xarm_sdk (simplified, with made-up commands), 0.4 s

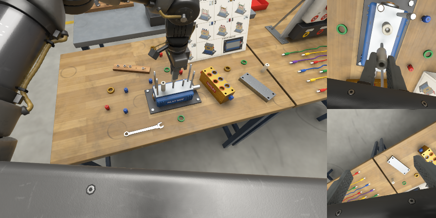R 375 -510 449, 0 0 -100, 0 100 0, 110. L 542 -19 160, 0 0 -100, 95 31 0, 19. Base. Head 3 60. Camera 117 3 620, 50 2 -87, 5 -100 0
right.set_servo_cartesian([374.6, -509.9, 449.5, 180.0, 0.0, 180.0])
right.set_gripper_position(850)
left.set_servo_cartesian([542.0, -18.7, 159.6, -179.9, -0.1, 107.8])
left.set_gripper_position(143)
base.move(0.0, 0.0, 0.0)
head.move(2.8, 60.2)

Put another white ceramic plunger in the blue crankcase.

right.set_servo_cartesian([374.6, -509.7, 449.5, 180.0, 0.0, 180.0])
left.set_servo_cartesian([542.3, -18.5, 148.2, -180.0, 0.0, 107.8])
left.set_gripper_position(0)
